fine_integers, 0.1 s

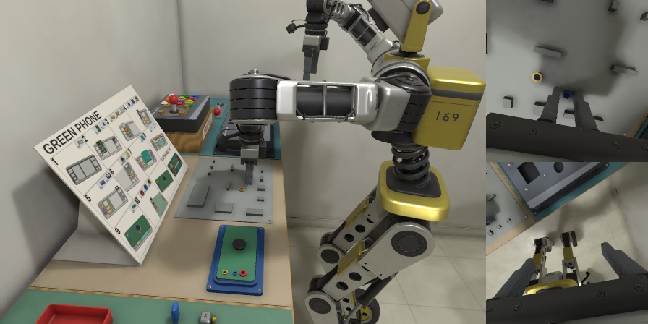R 299 -165 272, 0 0 -100, 0 -100 0, 110. L 392 138 13, 0 0 -100, 30 -95 0, 23. Base. Camera 118 894 496, 32 -82 -47, -93 -37 2
29895,-16539,27155,-31408,6,-1,11000,39158,13797,1347,31033,4802,53,2300,0,0,0

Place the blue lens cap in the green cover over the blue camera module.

29894,-16536,27151,-31409,5,-1,11000,39158,13797,1347,31031,4806,59,700,-9,2,4
